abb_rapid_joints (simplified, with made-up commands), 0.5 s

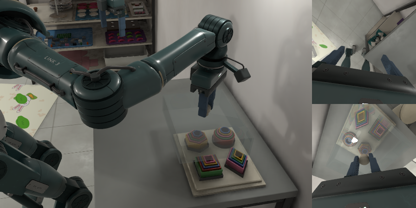R joints 55 84 -47 90 -93 99 77, 394 -533 149, 0 0 -100, -96 -29 0, 29. L joints 103 12 -95 84 -77 89 -109, 466 -5 188, 0 0 -100, 0 -100 0, 110. Torso joints 374. Base. Camera -113 -929 612, 53 62 -58, 76 -65 0
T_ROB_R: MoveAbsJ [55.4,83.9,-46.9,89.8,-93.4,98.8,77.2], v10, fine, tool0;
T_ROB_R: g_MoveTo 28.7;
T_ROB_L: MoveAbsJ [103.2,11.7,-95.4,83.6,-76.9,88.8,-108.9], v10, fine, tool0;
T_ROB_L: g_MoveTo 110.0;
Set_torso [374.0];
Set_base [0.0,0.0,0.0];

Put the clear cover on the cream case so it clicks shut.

T_ROB_R: MoveAbsJ [56.4,81.4,-46.5,78.4,-97.2,99.5,67.5], v150, fine, tool0;
T_ROB_R: g_MoveTo 0.0;
T_ROB_L: MoveAbsJ [103.2,11.8,-95.5,83.6,-76.9,88.8,-108.9], v10, fine, tool0;
Set_base [-0.1,0.1,0.0];
